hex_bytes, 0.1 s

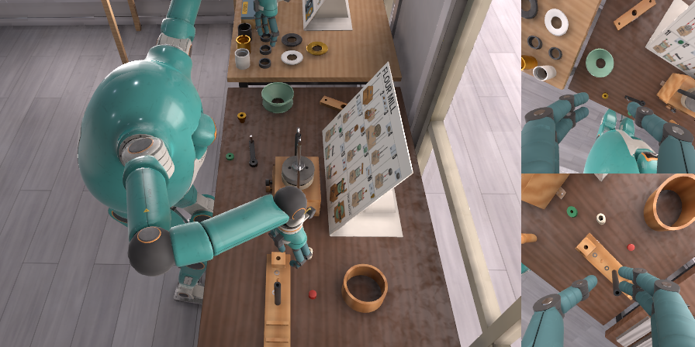R 36 1035 553, 1 100 2, 72 1 -69, 29, tips 0 -24 145, 12 22 146, -12 23 146. L -6 876 1251, 0 100 -1, 40 -1 -92, 54, tips 0 36 145, 12 -35 146, -12 -35 147. Base. Camera 1221, -3 79 62, 100 3 0

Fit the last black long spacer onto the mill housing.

74583186E802801848C4D80080080080080080080080080080080080080080080091E800800800800800800800800800800800800
